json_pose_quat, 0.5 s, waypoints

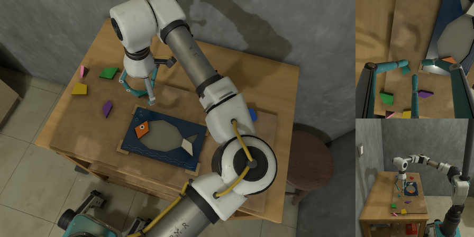R 592 -49 71, -1 0 -100, -99 13 1, 39, tips 0 -26 199, 22 13 200, -22 13 199. Base. Camera 292 -288 734, 37 15 -92, 44 -90 3
{"arm": {"position": [0.592, -0.049, 0.071], "rotation": [0.004, 0.659, -0.752, -0.002], "gripper": 0.039, "thumb": [0.000, -0.026, 0.199], "index": [0.022, 0.013, 0.200], "middle": [-0.022, 0.013, 0.199]}, "base": [0.000, 0.000, 0.000]}

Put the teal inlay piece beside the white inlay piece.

{"arm": {"position": [0.608, -0.012, 0.055], "rotation": [0.000, 0.762, -0.647, -0.001], "index": [0.022, 0.013, 0.199]}, "base": [0.000, 0.001, 0.000]}
